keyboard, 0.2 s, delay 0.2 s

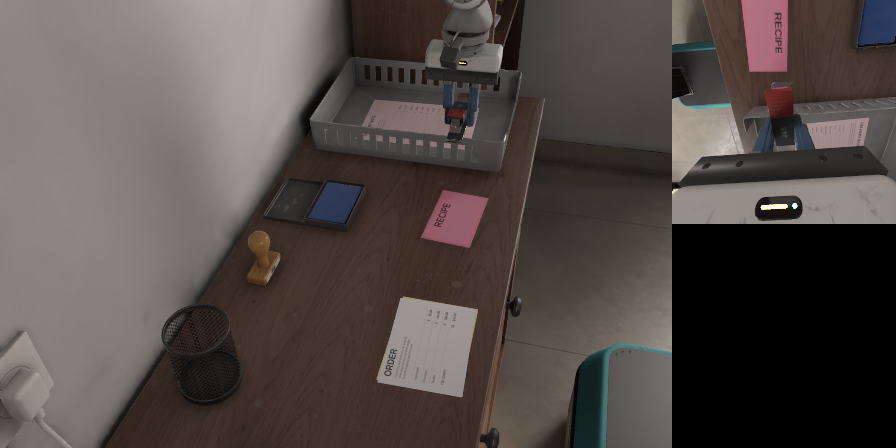R 161 589 965, -1 100 -1, -95 -1 30, 25. Camera 698, -4 64 77, 100 7 0

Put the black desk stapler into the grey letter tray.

> d20 f10 w31 x10
